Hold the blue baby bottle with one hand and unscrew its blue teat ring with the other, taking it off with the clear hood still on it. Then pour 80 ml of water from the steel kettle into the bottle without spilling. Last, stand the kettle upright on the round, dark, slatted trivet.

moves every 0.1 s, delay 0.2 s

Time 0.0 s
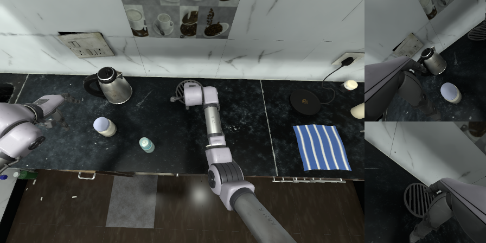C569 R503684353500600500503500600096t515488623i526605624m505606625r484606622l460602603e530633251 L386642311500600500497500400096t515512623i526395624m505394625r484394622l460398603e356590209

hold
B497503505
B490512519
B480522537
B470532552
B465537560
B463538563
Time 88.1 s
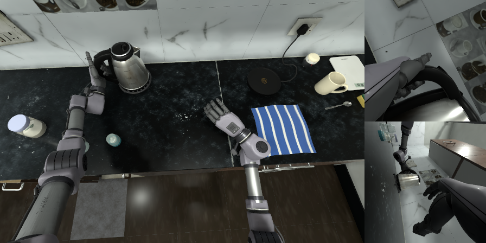C569 R535654323473543586423437507075t515502624i525592626m505592625r485592622l463591609e567651203 L414643382568471568572504430000t567405580i521465571m505462570r489468556l474469560e413625262

hold
hold
L500498502499500498500
hold
L499500502
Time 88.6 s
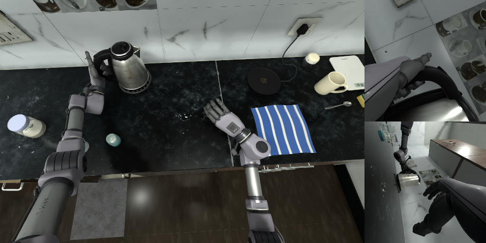C569 R535654323473543586423437507075t515502624i525592626m505592625r485592622l463591609e567651204 L414642382568472568571503430000t567405580i521465571m505461570r489468556l474469560e412625262

L499502502
L500503502
L501503502
hold
hold
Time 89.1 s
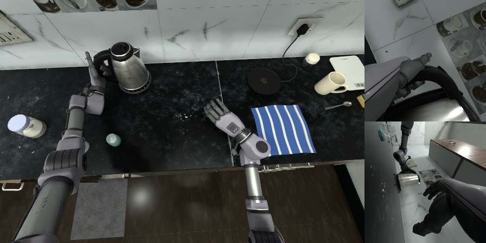C569 R535654323473543586423437507075t515502624i525592626m505592625r485592622l463591609e567651203 L414643382568471568571503430000t567405580i521465571m505462570r489468556l474469560e413624263

hold
Li501491498m500492502r500494503l499494498
L499503501499499501500i502481508m500483511r499480520l497483508
Lt498500500i502475513m500478518r498471528l496478511
Li502469517m500472523r497465529l495474514
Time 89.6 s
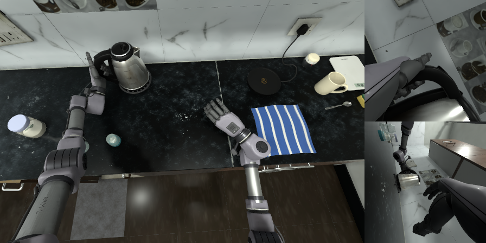C569 R535654323473543586423437507075t515502624i525592626m505592625r485592622l463591609e567651203 L414643382568471568571504430000t567405580i521463571m505459573r489467559l474467562e413624263

Lt497499500i503465517m500470524r498468524l495474513
Lt499499500i503468514m500478520r499482517l495477511
Li502476512m500487511r499489513l497486510
Li500496507m500495505r500497507l500499505
L501501499i499505505m500497503l501503504
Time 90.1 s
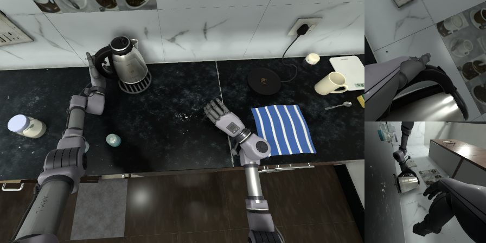C569 R535654323473543586423437507075t515502624i525592626m505592625r485592622l463591609e567651203 L414644382567472568572504431000t564404580i525417599m505420607r486424600l467430585e413624263

L501502499i499508502l501504503
L501502499
Li500502500
hold
hold
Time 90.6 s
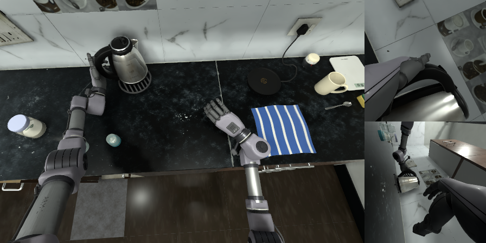C569 R535654323473543586423437507075t515502624i525592626m505592625r485592622l463591609e567651203 L414645382567472568572504431000t564404580i524419605m505416611r486422605l467431591e413624263

L499499501
L498499503499501500500
L496498505
L494497506498500499500
L491497507497500499500
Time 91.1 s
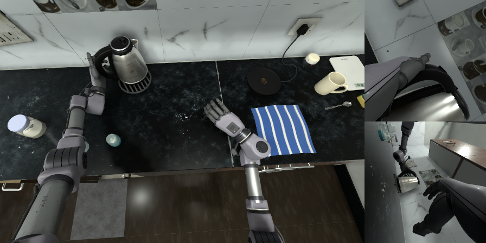C569 R535654323473543586423437507075t515502624i525592626m505592625r485592622l463591609e567651203 L413644383568472568571503430000t564404580i524419605m505416611r486422605l467431591e413623264

L489498507496500499500
L485498505496500499500
L482500500495500500500
L479501496494501500500
L477501492493500499500
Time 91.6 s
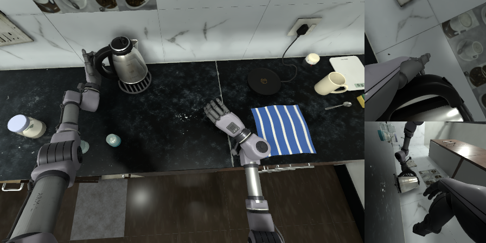C569 R535654323473543586423437507075t515502624i525592626m505592625r485592622l463591609e567651203 L407643386567475570571497430000t564404580i524419605m505416611r486422605l467431591e411619267

L477494488493500499500
L479487483494500500500
L481482481496500500500
L485480482497499499500
L489482486
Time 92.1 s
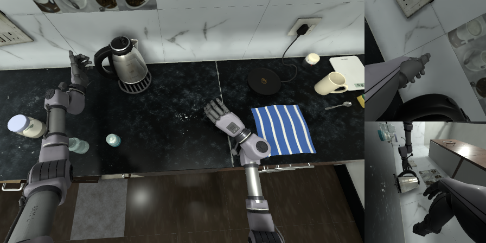C569 R535654323473543586423437507075t515502624i525592626m505592625r485592622l463591609e567651203 L395640379568483572571488430000t564404580i524419605m505416611r486422605l467431591e403626254

L494487491499500499500
L498493495
hold
hold
L500500501
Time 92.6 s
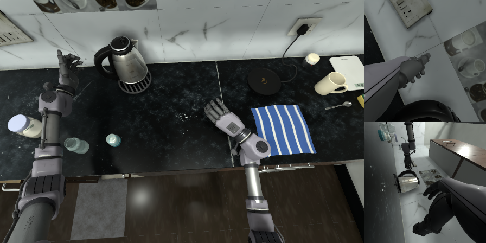C569 R535654323473543586423437507075t515502624i525592626m505592625r485592622l463591609e567651203 L391634374567485572571486431000t564404580i524419605m505416611r486422605l467431591e398629243

hold
hold
L502503501500499501500
L505506503500499502500
L509511506500498504500
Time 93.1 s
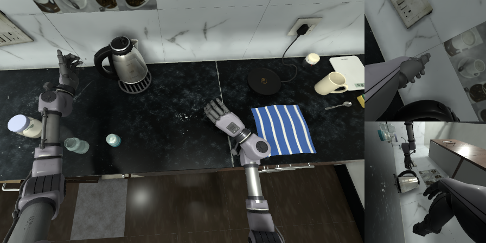C569 R535654323473543586423437507075t515502624i525592626m505592625r485592622l463591609e567651203 L391634374567485573571486431000t564404580i524419605m505416611r486422605l467431591e398629244

L512515508500497506500
L515519510500496507500
L517519510500496507500
L518517511500497507500
L518514510500497506500
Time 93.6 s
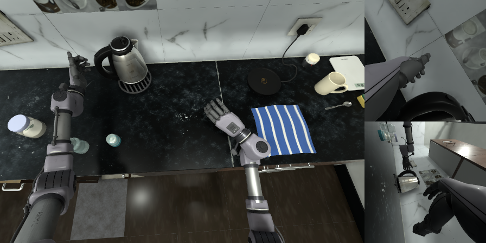C569 R535654323473543586423437507075t515502624i525592626m505592625r485592622l463591609e567651203 L397642378564491576576493435000t564404580i524419605m505416611r486422605l467431591e404631247

L518508510501498504500
L519504509502499503500
L518502507502500502500
L517500504502500502500
L515500499502500501500
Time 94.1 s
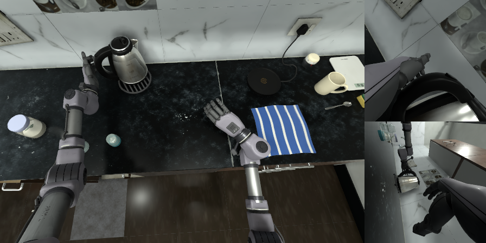C569 R535654323473543586423437507075t515502624i525592626m505592625r485592622l463591609e567651203 L407647383562495579579501438000t564404580i524419605m505416611r486422605l467431591e411631253

L512501495
L510501494501500501500
L508500494
L506500495501501500500
L505500497
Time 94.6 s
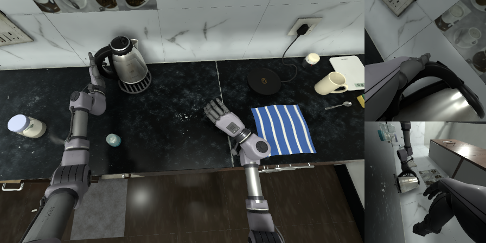C569 R535654323473543586423437507075t515502624i525592626m505592625r485592622l463591609e567651203 L414647382562495579579504439000t564404580i524419605m505416611r486422605l467431591e414633252

Lt500501500
Ll500501500
hold
L502500500t501501500
hold
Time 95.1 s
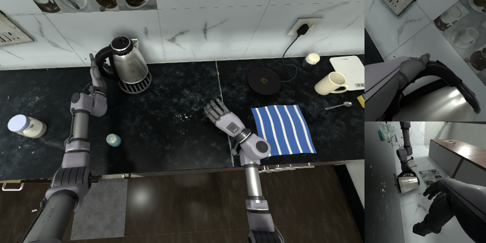C569 R535654323473543586423437507075t515502624i525592626m505592625r485592622l463591609e567651203 L415647381562494578578504438000t563404579i524419605m505416611r486422605l467432591e414634250

Lt500500501
Li499505503m500506503r501505503l501504503
Lt499500500
Li499508499m500506503r501510496l502508497
Li499510496m500511496r501510496l502508496
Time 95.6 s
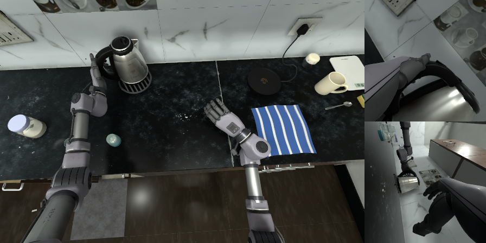C569 R535654323473543586423437507075t515502624i525592626m505592625r485592622l463591609e567651203 L416647381562494578578505438000t564405580i524422606m505418613r486424607l468434593e414635250

Li499510496m500511496r501510496l502508496
L500501500i499509496m500511495r501509495l501507496
Li499509495m500510495r501509494l501507495
Li499508495m500510494r501508494l501507495
Li499508494m500509494r501508494l501506495
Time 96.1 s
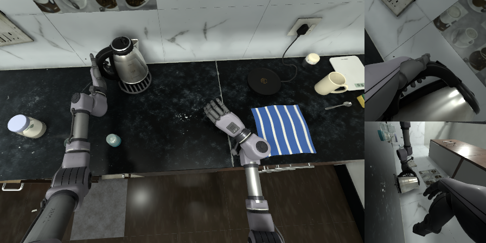C569 R535654323473543586423437507075t515502624i525592626m505592625r485592622l463591609e567651203 L416647381562493578578505438000t563405579i523436602m505433609r488439601l470444589e414635250

Li499507494m500508493r501507493l501506495
Li500507494m500508493r500507493l501506494
hold
hold
hold
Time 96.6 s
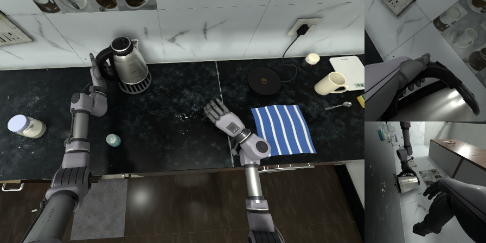C569 R535654323473543586423437507075t515502624i525592626m505592625r485592622l463591609e567651203 L416646381562493578578505438000t564405579i522448593m505447599r488451590l471452583e414635250

hold
Li500505493m500506492r500505492
hold
Li500505493m500506492r500505492
Li500504493m500505492r500503492
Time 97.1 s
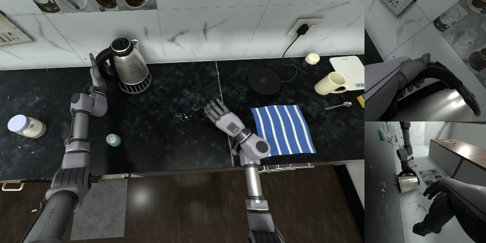C569 R535654323473543586423437507075t515502624i525592626m505592625r485592622l463591609e567651203 L416646381562493578578505438000t564405579i522452588m505452593r489455585l472453582e414635250

Li500504493m500504492r500503492
Li500503493m500504492r500503492
hold
Li500502493m500502492r500502492l500501498
Li500502493m500502492r500501492l500502497
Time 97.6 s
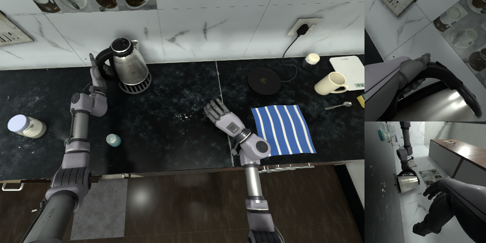C569 R535654323473543586423437507075t515502624i525592626m505592625r485592622l463591609e567651203 L416646381562493578578505438000t564405579i521458579m505459581r489460574l472454582e414635250

Li500502493m500502492r500501492l500503496
Li500502493m500501492r500501493
Li500501493m500500493r500500493l501505500
Li500501493m500500492r500500493l501504494
Li500501493m500500492r500500493l501504494
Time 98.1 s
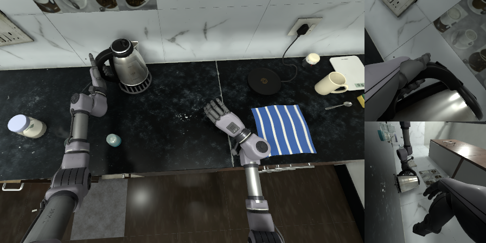C569 R535654323473543586423437507075t515502624i525592626m505592625r485592622l463591609e567651203 L416646381562492578578504438000t565405579i521461573m505462570r489463567l472456579e414635249

Li500501493m500500492r500500493l500503494
Li500501493m500499493r500500493l500502498
Li500501493m500498496r500500493
Li500501492m500496499r500499493l500500499
Lt496499501m500495502r500499493
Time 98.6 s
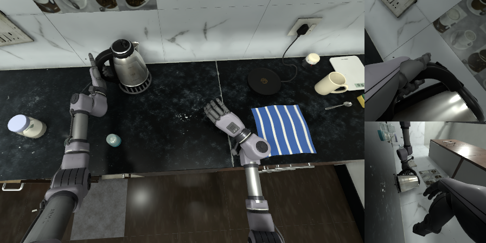C569 R535654323473543586423437507075t515502624i525592626m505592625r485592622l463591609e567651203 L416645380562492578579505438000t566406579i521463570m505464564r489465563l473461575e413635249

hold
hold
hold
L500506502498501502500
L501506501498502502500
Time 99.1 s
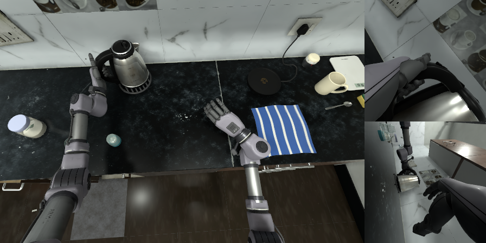C569 R535654323473543586423437507075t515502624i525592626m505592625r485592622l463591609e567651203 L416645380562492578578505438000t565405578i521464569m505464565r489466561l473461575e413635249

L501506500498503501500
L501506499498505501500
L501505499498505502500
L501505499498505502500
L501505498499506501500
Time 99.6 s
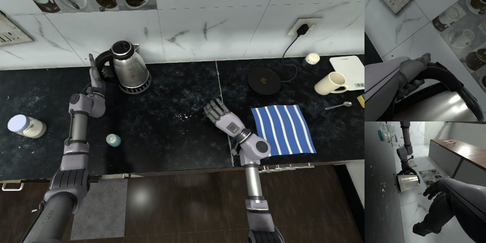C569 R535654323473543586423437507075t515502624i525592626m505592625r485592622l463591609e567651203 L416645379566492574575504434000t565406579i521464569m505464566r489466562l473461575e413635248

L500505498499506501500
L499505498498506502500
L500505497498505502500
L501505497498505502500i500498498m500497498r500497498
Li500497498
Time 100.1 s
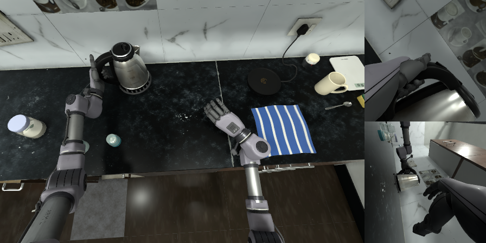C569 R535654323473543586423437507075t515502624i525592626m505592625r485592622l463591609e567651203 L417646377573491568569505427000t565406579i521464569m505464566r489466562l473461576e411634248

L501505499498503502500m500496499
Li500498496r500498496
Lr500498495
Lr500499494
Lr500499493
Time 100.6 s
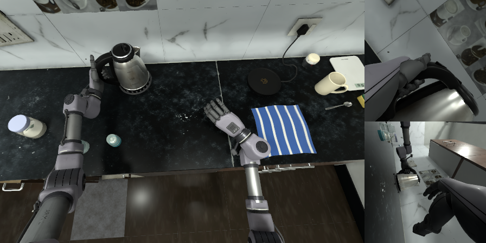C569 R535654323473543586423437507075t515502624i525592626m505592625r485592622l463591609e567651203 L417646376576492565565505425000t565406579i521463570m505463567r489465563l473460576e410633249

Lt499499501i501491503m500490507r499492506l499494490
Li502476515m500475522r498478521l498490496
Li502471519m500468527r498472526l497488499
Li502474514m500472519r498474521l498490499
Lt498499502i501488506m500493508r499489510l498492497
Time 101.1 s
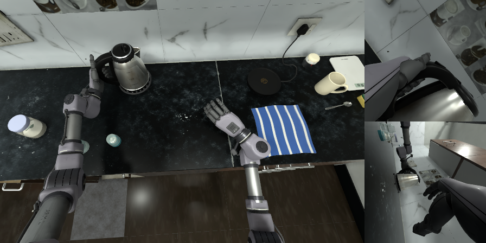C569 R535654323473543586423437507075t515502624i525592626m505592625r485592622l463591609e567651203 L417646376576491565565504424000t565404578i522450581m505449582r488454576l472455575e410633249

Li500503501m500505500r500503501l498493496
L500506497t498500502i499508499m500509499l499496498
Li500502499m500501499r500501499l500500498
L498507496t497499501i500501499m500501498r500501499l500501499
L497506496i500502498m500502498r500501498
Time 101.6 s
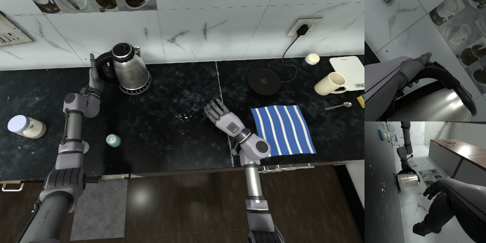C569 R538656318474543586423437508075t515502624i525592626m505592625r485592622l463591609e568653198 L421648373577492563564504423000t567405579i523438590m505438594r488442589l470445579e412635246

Li500502498m500502498r500502498l500501498
L496505496i500502498m500502498r500502498l500501498
L495505496i500501499l500501498
L494505496i500501499
L494504496
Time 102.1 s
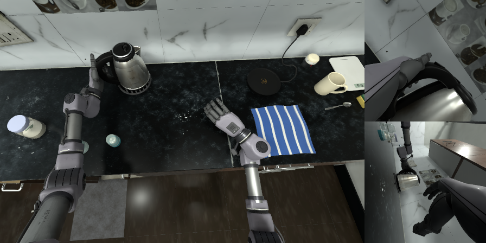C569 R538656318474543586423437508075t515502624i525592626m505592625r485592622l463591609e568653198 L421648373577492563564505423000t567405580i523439587m505440591r488443587l470447581e412635245

Ll500500498
hold
hold
hold
hold
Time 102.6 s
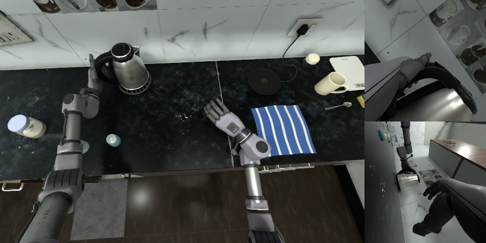C569 R535654323473543586423437507075t515502624i525592626m505592625r485592622l463591609e567651203 L417646376576493565565505424000t567405580i523440586m505440591r488443587l470447581e409633248

Li500499502m500499502r500499502l500499499
L498503498i500494508m500492508r500493507l499497504
Li501488516m500482517r499485515l498492508
L498502498i501483515m500479517r499484514l498490507
L499500499t499500500m500485511r499488508l498490505
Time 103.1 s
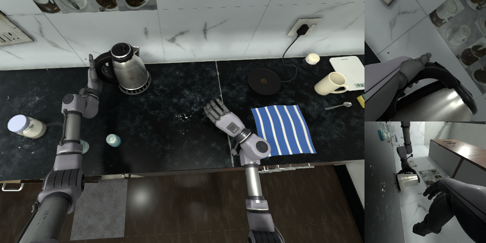C569 R535654323473543586423437507075t515502624i525592626m505592625r485592622l463591609e567651203 L416646376576493565565505424000t566405580i523437592m505436596r487440592l470445584e409633248

L500498500t499500500i501491503m500491504r499491505l498491503
L500498500l499495502
L499498499m500498501
hold
hold
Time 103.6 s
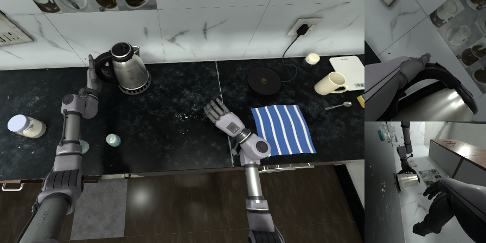C569 R535654323473543586423437507075t515502624i525592626m505592625r485592622l463591609e567651203 L416646375576494565565505424000t564404580i524420604m505416611r486422606l467431591e409633248

hold
hold
hold
L500499500
hold
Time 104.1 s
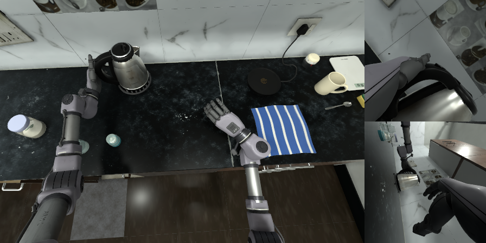C569 R535654323473543586423437507075t515502624i525592626m505592625r485592622l463591609e567651203 L415645375576494565565505424000t564404580i524420604m505416611r486422606l467431591e409634247

hold
hold
L499500501
L497500502
L495500504
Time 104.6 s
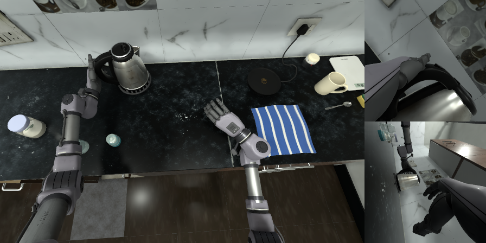C569 R535654323473543586423437507075t515502624i525592626m505592625r485592622l463591609e567651203 L415645375576494565565505424000t564404580i524420604m505416611r486422606l467431591e409634247

L492500505
L489500504
L486500501
L482500498
L479500495
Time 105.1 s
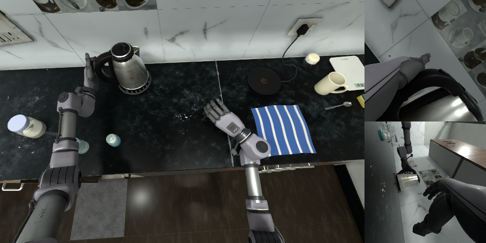C569 R535654323473543586423437507075t515502624i525592626m505592625r485592622l463591609e567651203 L411645377576493565565505424000t564404580i524420604m505416611r486422606l467431591e407631250

L477498493
L476496491500501500500
L475492489500503500500
L474487488500504500500
L475483488500505500500
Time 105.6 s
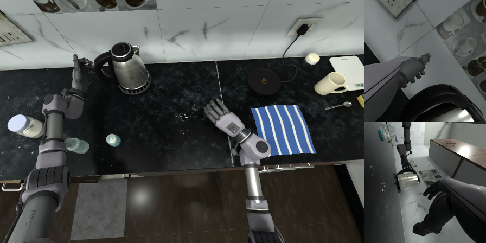C569 R535654323473543586423437507075t515502624i525592626m505592625r485592622l463591609e567651203 L399644373577494564564505423000t564404580i524420604m505416611r486422606l467431591e401627250

L479483490500505500500
L484486492500504500500
L490491495500503500500
L496496497
hold
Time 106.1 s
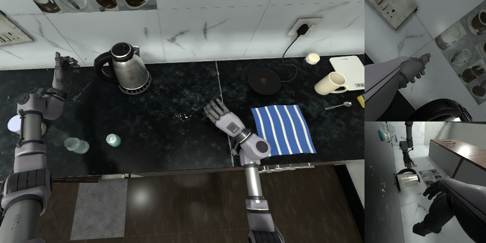C569 R535654323473543586423437507075t515502624i525592626m505592625r485592622l463591609e567651203 L388636367582494557558505419000t564404580i524420604m505416611r486422606l467431591e392622247

L500500500
hold
hold
hold
hold
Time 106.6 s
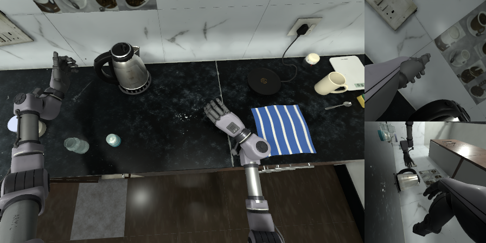C569 R535654323473543586423437507075t515502624i525592626m505592625r485592622l463591609e567651203 L388635367582494557557505418000t564404580i524420604m505416611r486422606l467431591e391621247

hold
hold
hold
hold
hold
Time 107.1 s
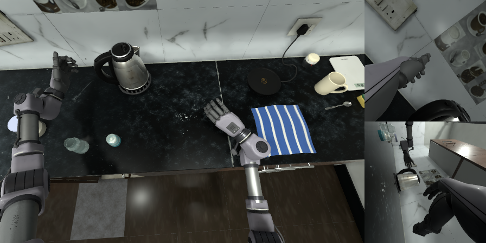C569 R535654323473543586423437507075t515502624i525592626m505592625r485592622l463591609e567651203 L388635367582494557557505418000t564404580i524420604m505416611r486422606l467431591e391621247

hold
hold
hold
hold
hold
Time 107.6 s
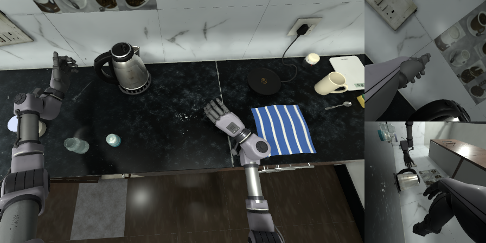C569 R535654323473543586423437507075t515502624i525592626m505592625r485592622l463591609e567651203 L388635367582494557557505418000t564404580i524420604m505416611r486422606l467431591e391621247

done
